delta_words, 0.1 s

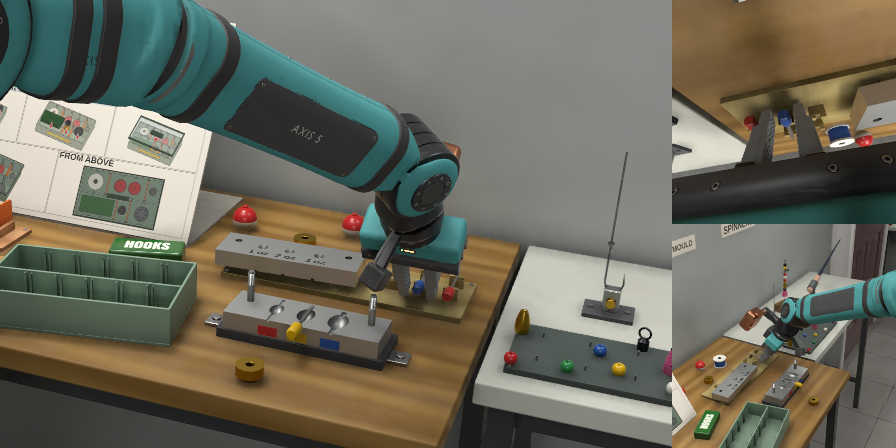R 130 554 1151, 16 85 51, -95 0 30, 22. Camera 581, 2 39 92, 100 -6 0

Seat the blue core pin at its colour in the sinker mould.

R near 1 tipaway 0 close 22
